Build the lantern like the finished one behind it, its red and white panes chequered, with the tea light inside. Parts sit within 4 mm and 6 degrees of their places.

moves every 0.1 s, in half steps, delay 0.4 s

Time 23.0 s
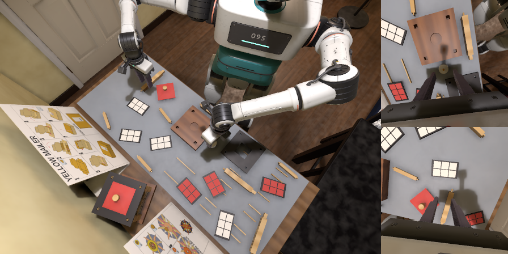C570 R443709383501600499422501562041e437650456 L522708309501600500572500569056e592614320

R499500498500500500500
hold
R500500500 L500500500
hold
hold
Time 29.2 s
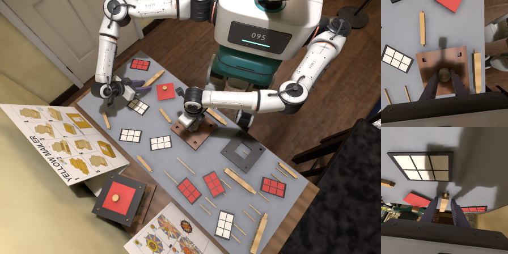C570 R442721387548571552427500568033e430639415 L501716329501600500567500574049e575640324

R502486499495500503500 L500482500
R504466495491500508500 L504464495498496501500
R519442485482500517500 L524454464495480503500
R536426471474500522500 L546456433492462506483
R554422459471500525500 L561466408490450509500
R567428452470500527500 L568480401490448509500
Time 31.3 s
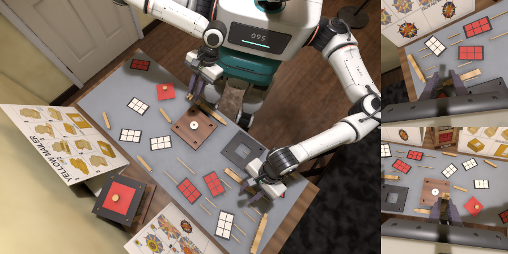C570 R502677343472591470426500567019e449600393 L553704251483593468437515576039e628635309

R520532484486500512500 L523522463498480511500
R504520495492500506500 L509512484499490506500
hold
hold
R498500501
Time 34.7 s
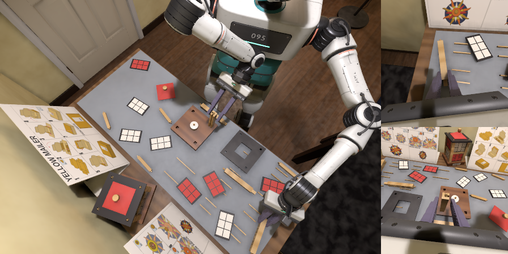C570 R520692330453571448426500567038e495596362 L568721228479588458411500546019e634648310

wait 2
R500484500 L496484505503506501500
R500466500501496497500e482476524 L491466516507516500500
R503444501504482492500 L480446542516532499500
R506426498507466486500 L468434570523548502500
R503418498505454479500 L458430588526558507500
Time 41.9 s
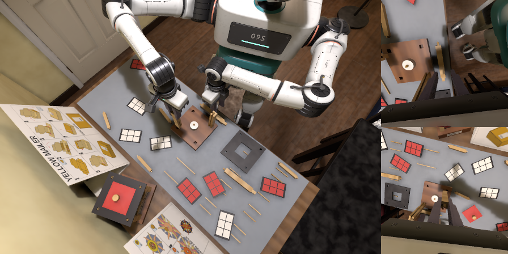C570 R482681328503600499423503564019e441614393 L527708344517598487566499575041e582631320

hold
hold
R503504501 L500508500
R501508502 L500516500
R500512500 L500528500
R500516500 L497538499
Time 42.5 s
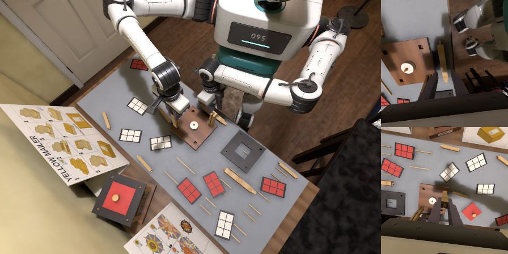C570 R481682328500600500426500567019e442613392 L526711343518597483567500574041e580632321

R500518500 L497540499
R500514500 L500534500
R500510500 L500522500
L502512499
R500502500 L500504500
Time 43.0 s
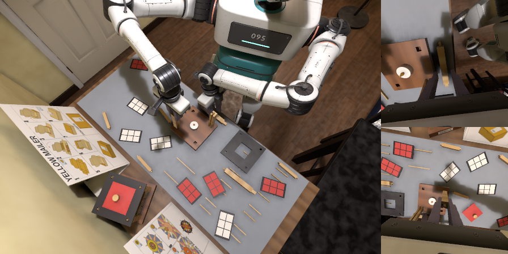C570 R482686328500600500426500567019e442614391 L526718343518597484567500574041e579635321

hold
hold
R500506500 L500500500500500500469
R500514500
R500516500
R500512500502500499519
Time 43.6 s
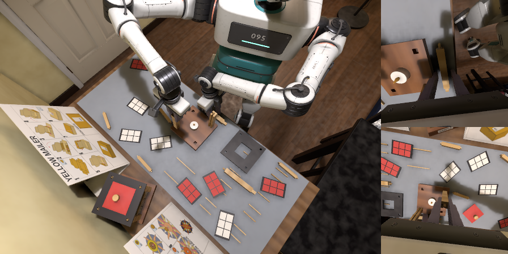C570 R482687328500600500426500567019e441615391 L526722343518597484567500574041e578638321

hold
hold
hold
hold
hold
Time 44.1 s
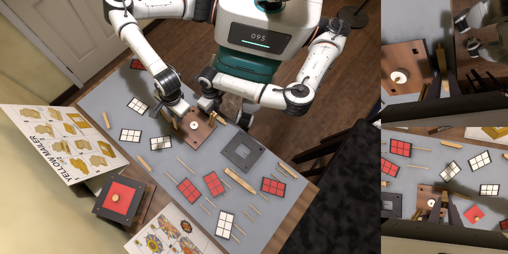C570 R481690328500600500426500567019e441616391 L526722343518597484567500574019e578638321

hold
hold
hold
hold
hold
hold
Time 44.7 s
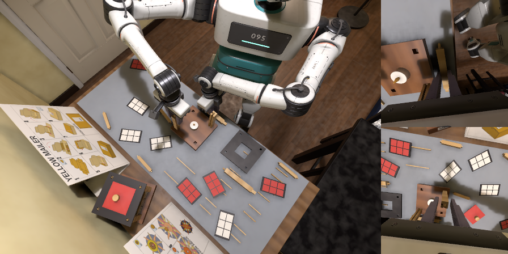C570 R482690328500600500426500567038e441616391 L526722343518597484567500574019e578638321

R500488500 L500482500
R500474500 L502458499
R504450499501504494500 L508426494
R509430496504510488500 L515400487501500502500
R521424488507516481500 L525390473500494507500
R534426479510518479500e521476481 L535394462496484515500
R546434471512520478500 L537404455495470528500
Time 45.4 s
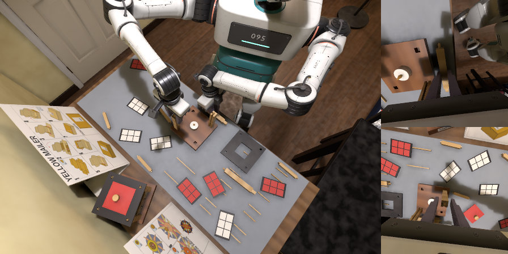C570 R481688328500600501426500567038e441616391 L526718343518597484567500574019e579636321

R556444465512520478500 L534412453495460539500
R563456457513520477500 L531416450499456544500
R566464455514520478500 L534418446501454545500
R570472453514520478500 L535424440506456544500
R572480454514518478500 L533432434509456545500
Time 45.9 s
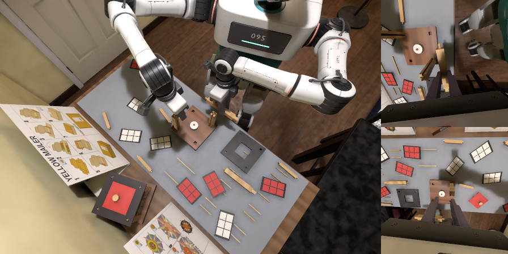C570 R490667323520598506438507578038e447610385 L534688334504598483553513584019e603619314

R574488452514518478500 L525464426511458545500e622532509
R574496455517518479503 L515502422514458546500e610552513
R574506460517518479500 L495544438519460545500e584572511
R570514467514516481500 L479568461519466543500e560576510
R550516481510512486500 L476562482514476532500
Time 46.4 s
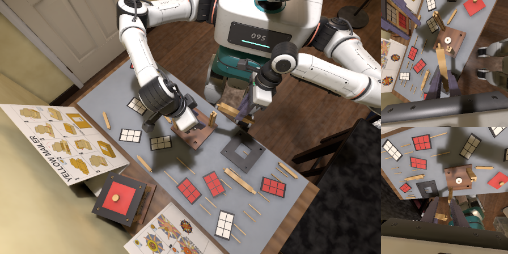C570 R507659312539591513453507588038e457611373 L542669320472594481511522597019e632619313

R530514494508508490500 L481540493509484520500
R513508501 L490518500
hold
L500500500500500500500
hold
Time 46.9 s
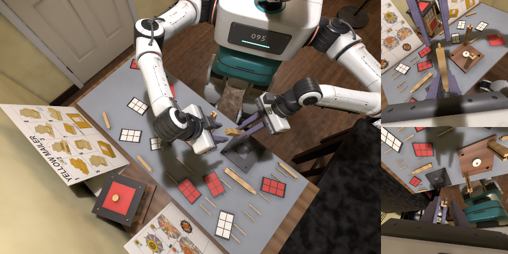C570 R526661302557580519468500595041e468618361 L540680306443580481471502596019e653637315

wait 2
R506508501
R512518504
R520530508
R526534509
R519526507
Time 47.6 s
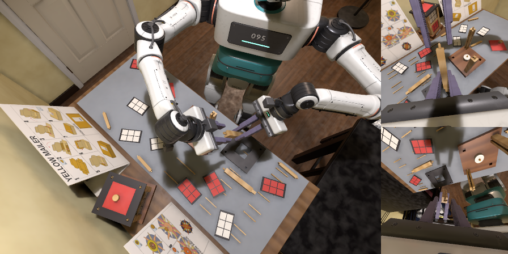C570 R527662302559579519469500595041e467618361 L539681306442579481469500595019e653638315

R511514505
R504506502
hold
hold
R500500500500500500469
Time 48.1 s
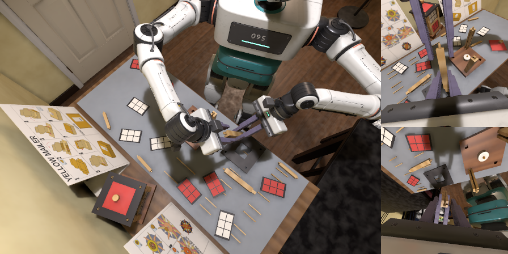C570 R532669304559579519469500595041e466620361 L539681306442579481469500595019e653638315

hold
hold
hold
hold
hold
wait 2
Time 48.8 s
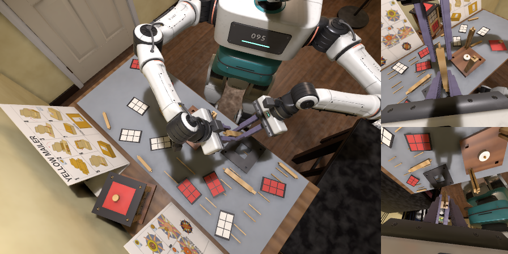C570 R532669304559579519469500595020e466621361 L539681306442579481469500595019e653638315

L500500500500500500519
hold
hold
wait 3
R496496498497496499500 L503496501
R489486495491490501500 L509486503
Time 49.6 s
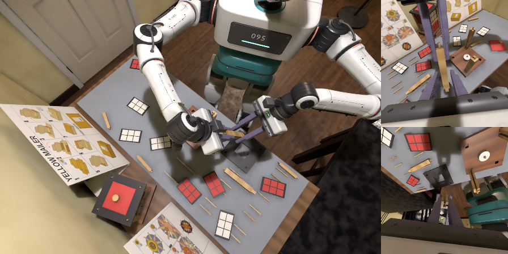C570 R532669304559579519469500595019e466621361 L539681306442579481469500595038e653638315

R471478493482478502500 L514480495501500497500
R446474488470462506500 L515478480503498493500
R423476489464452507500 L502492460502494489500
R413482496462446509500 L483516446502494484500
R411490512463444510500 L472534437503494483500
R415494531465442509500e455482540 L469540436503494483500
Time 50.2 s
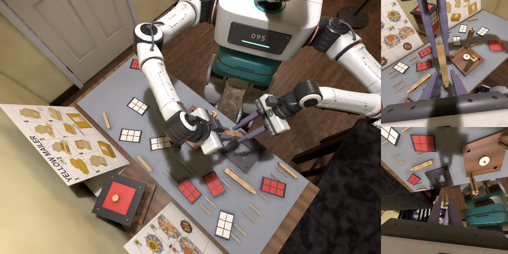C570 R529667303556581518461506592019e466619361 L541679306442579481469500595038e654637316

R427500549466440511500 L469542439502494482500
R443506565469440511500 L468544442500492483500
R459512576473438513500 L468546442502492484540
R476518582476438514500 L468548442502492484540
R488522583478438515500 L469548444500494483540
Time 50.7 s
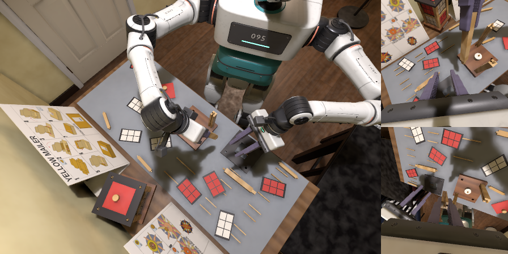C570 R507663305541590513422528556019e460616367 L537683292454587481465501594038e641635311

R495526583480436513500 L470550445500494483540
R503530583483436514500 L470552448502492484540
R509534578487436516500 L473556453502492484540
R512542571490436517500e487504523 L481550465498494487529
R513550562491438516500 L491536480499496491500
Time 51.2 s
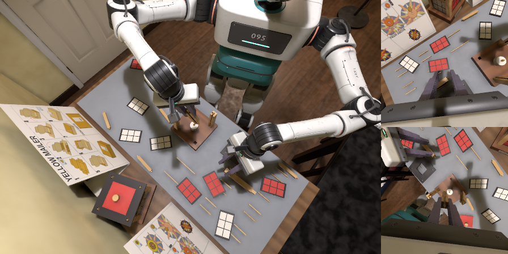C570 R497666325523597507403523496019e445616384 L528696276471594481460506591044e620637309

R509548545495450513500 L496522491499498496500
R504538524497466509500
R503524508499480506500
R502510503
R500502500500498500500
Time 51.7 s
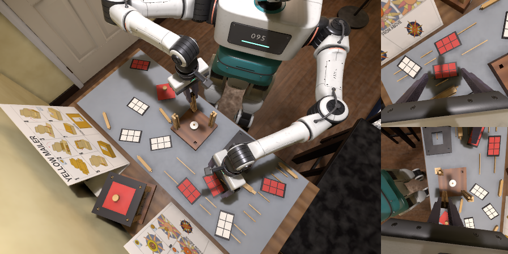C570 R499677345505600501421505438019e439618393 L522708266484597482456510589107e600641312

R500500500
hold
hold
R500502500 L500508500
R500506500 L500518500
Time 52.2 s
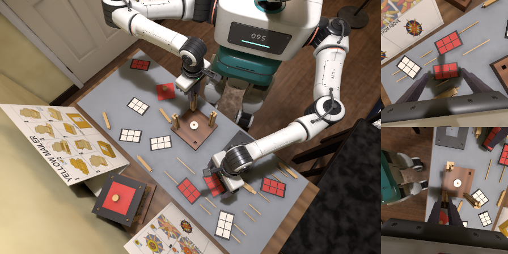C570 R500683348500600500433500425019e439620392 L522710265485597481455510589107e599642312

R500514500 L500530500
R500518500 L500538500
R498516501 L500540500
R498514501 L500534500
R500510500 L500524500
R500506500 L500512500
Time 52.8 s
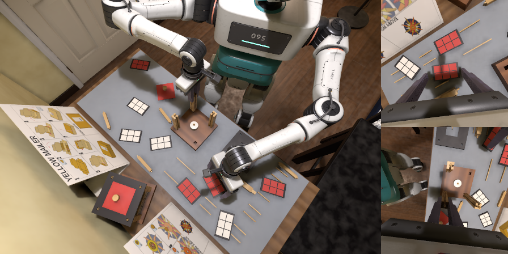C570 R500685348500600500433500425019e439621392 L522714265485597481455510589107e599645312

L500504500
hold
hold
R500506500 L500500500500500500483
R500514500
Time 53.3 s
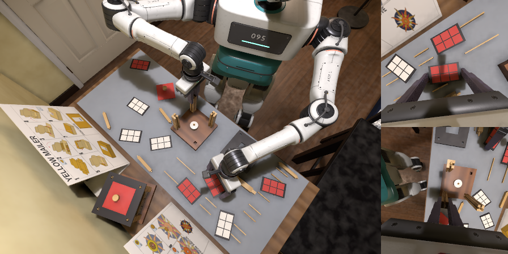C570 R500688348500600500433500425019e439622392 L522721265485597481455510589107e598648312

R500516500
R500512500500500500519
R500506500
hold
hold
hold
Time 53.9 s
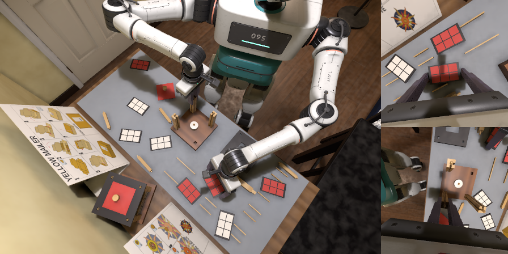C570 R500690348500600500433500425019e438623392 L522721265485597481455510589107e598648312

hold
hold
hold
hold
hold
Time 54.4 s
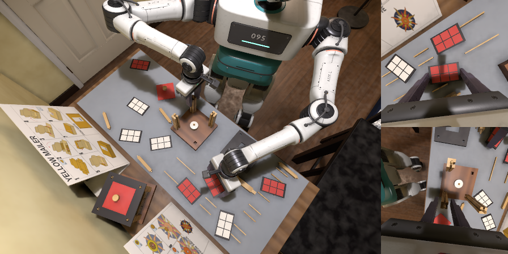C570 R500691348500600500433500425038e438624392 L522721265485597481455510589099e598648312

hold
hold
hold
hold
hold
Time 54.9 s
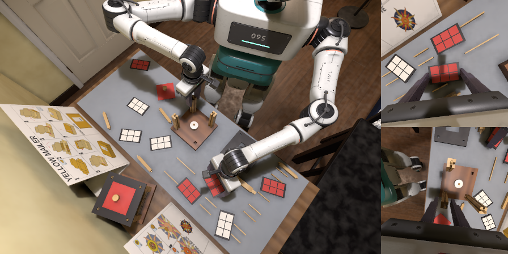C570 R500691348500600500433500425038e438623392 L522721265485597481455510589099e598648312

R500482500 L501484502498500504500
R502460499501502497500 L503466508498502508500
R509430492506510484500e501480512 L507440522497504517500
R516410477511518471490e502478511 L512420540493508526500
R525410452518524462500 L518410555492510532500
R535420426520526458500e506498484 L521408563494510533500e617474498
R538442407524526457500e532506437 L522410565495510532500
R543458396526524460500 L523412569495510532500
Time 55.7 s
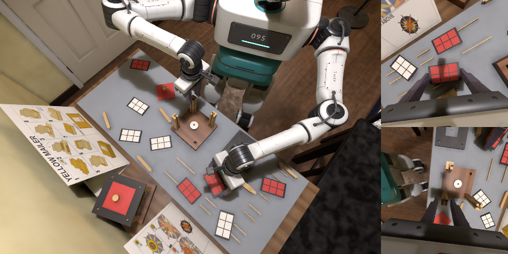C570 R501680347508600503430508429038e439620394 L523711268476595479456509590099e613643309

R547476391528524459500 L525414573494510533500
R550486392528524459500 L526416574492510534500
R554500398529522461500 L524420575494510533500
R557510409528518467500 L519430571494508531500
R548518439522514475500 L510458554496506522500
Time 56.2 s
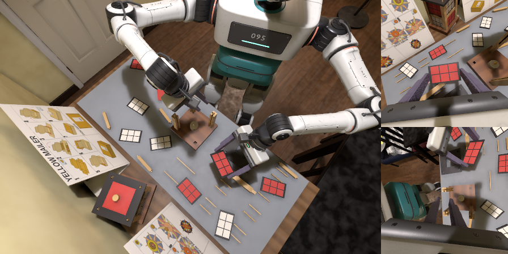C570 R510662324547587516427549452028e448622377 L529687286446581476463503593099e642639312

R536520471513510484500 L500486536497504514500
R518514490506506491500 L495498518498504508500
L498500504499502503500
hold
L500500500
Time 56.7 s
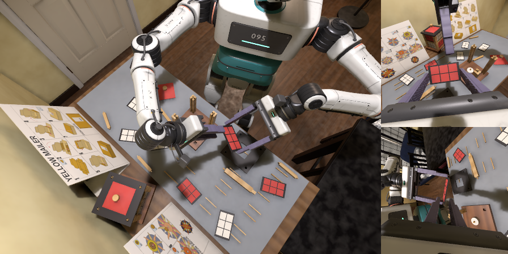C570 R523663302574563525441578479028e465632359 L534671303426563475468500595099e659641318

R500500500
hold
hold
R509508503
R518514505
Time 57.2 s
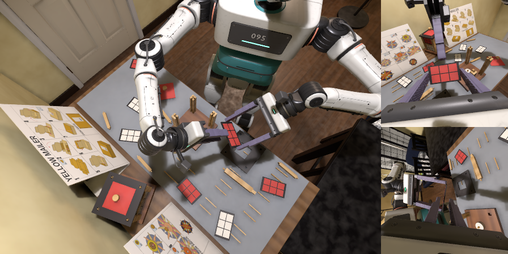C570 R525664301576560524442580481028e465633359 L534671304425561476469500595099e659641318

R526522509
R532528512
R526522509
R515512504
hold
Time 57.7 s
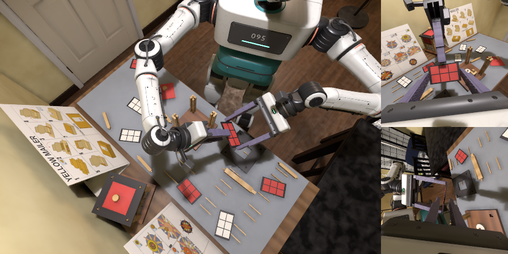C570 R527665302576561524442579481028e465633359 L534670304425561476469500595099e659641318

hold
R500500500502500499472
hold
hold
hold
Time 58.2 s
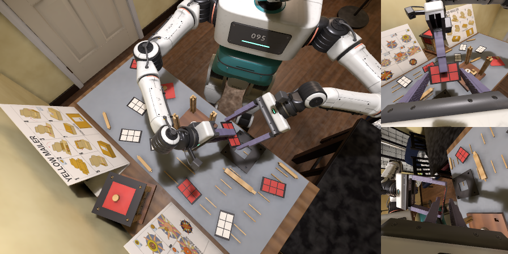C570 R532670304576561524442579481028e463636360 L534670304425561476469500595099e659641318

hold
hold
hold
hold
L500500500500500500514
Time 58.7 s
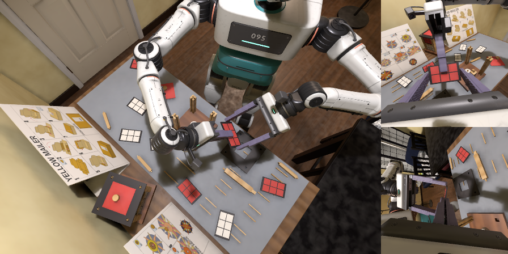C570 R532670304576560525443580482003e463636360 L534671304425561476469500595099e659641318

hold
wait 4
R496496501498498504500 L507496500498500497500
R486490500493496507500 L520490501494504492500
R473486511485492517500 L527502489489510476500e497468499
R461480529476488526500e468450531 L526532463481518457500
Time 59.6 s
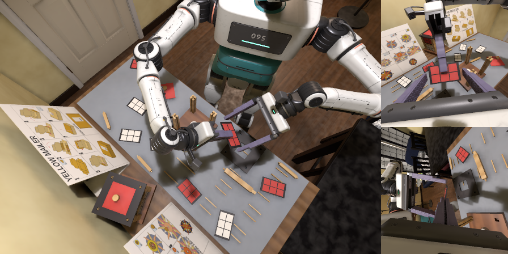C570 R532670304576560525443580482003e463636360 L534671304425561476469500595113e659641318

R455480547474484532500 L517554443478526442460
R455484559473480535500 L509566438479532437460
R460490566474478537500 L505572439484534436460
R464490568475478538500 L503572440486536437500
R465494570478476539500 L502572443489540437460
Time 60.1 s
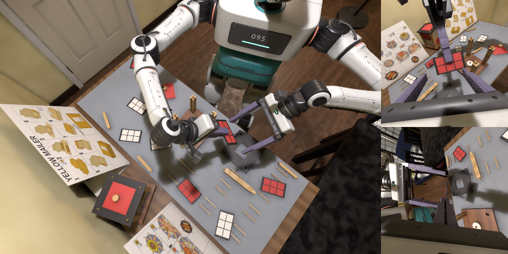C570 R527667307567571522435570470003e460630363 L539673301435571475478513597113e657636318

R468500570480476538500 L502570446494542437460
R471508568482476538500 L501572451499542438467
R473516567484476537500 L500572457504540442500
R477520552488478532500 L502560467506534452500
R487522528491486523500 L503544483506524467500
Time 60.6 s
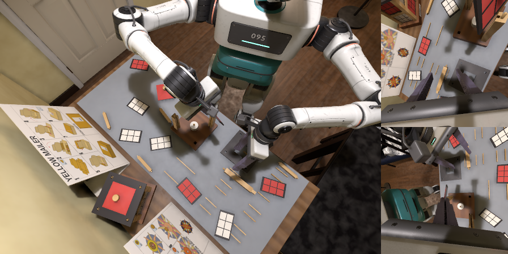C570 R516664324534594511425533443003e451616377 L540691284477595479524527593073e630630310

R495518511496492512500 L502526492502514482500
Re504492499 L501512497500506493500
hold
hold
hold
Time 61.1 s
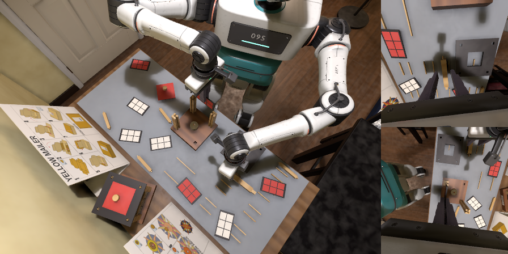C570 R510668339502600500432502426003e449610383 L540708275517597484561502579040e599635312

hold
R501504502 L499506498
R501510502 L499516498
R501520502 L500530500
R501524502 L500538500
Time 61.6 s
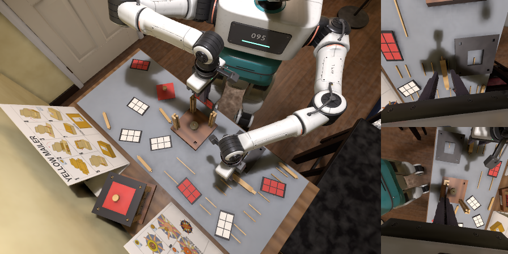C570 R510669339500600500434500425003e449609383 L541709275520597484563500577040e596636313

R500524500 L500540500
R500520500 L500534500
R500514500 L500524500
R500512500501502502500 L500512500
hold
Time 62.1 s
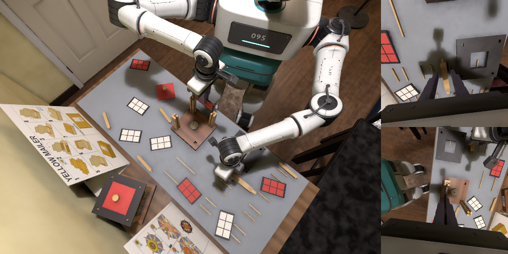C570 R510673339501600500434500425003e448611383 L541716274520597484563500577040e596639313

hold
hold
hold
R498504501 L499500498500500500470
R498496501
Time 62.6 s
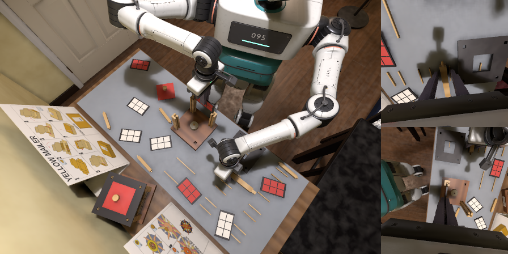C570 R510674339502600498433500426003e448612383 L541720275520597484563500577040e596641313

R499482498
R500472500
R501474502
R500484500
R499492498
hold
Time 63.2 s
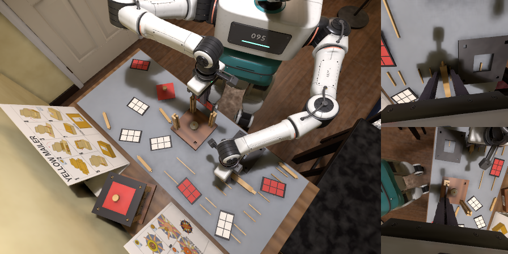C570 R510671339500600500433500426003e449610382 L541720274520597484563500577019e596641313

hold
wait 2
R500494500 L498488501503500505500
R500486500 L496472505511502512500
R501474502 L489450512524502525500
R501464502 L477434523536500539500
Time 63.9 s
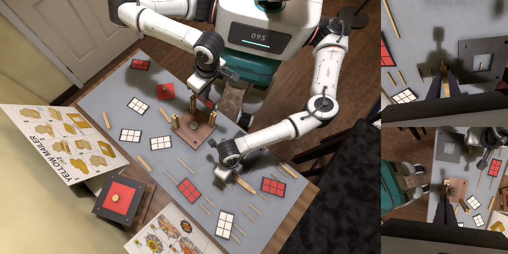C570 R510669339500600500433500426003e449609383 L540720274520597484563500577019e596641313

R500458500 L464426532540500545500
R500460500 L455426540542502549500
R499470498 L446430549542502549500
R500480500 L441432552542502549500
R500490500 L435440558544502550500
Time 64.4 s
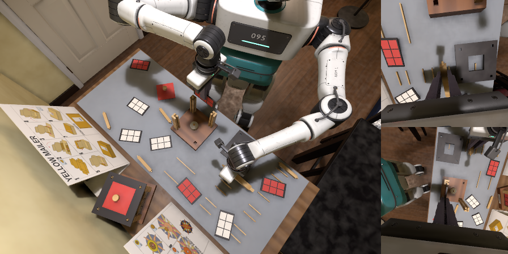C570 R510664339500600500433500426003e450608383 L538710277502600500564499577019e603639311

L434444559544500550500
L432452560544500550500
L429458560541500550500
L432470560540500548500
L439484556537500545500
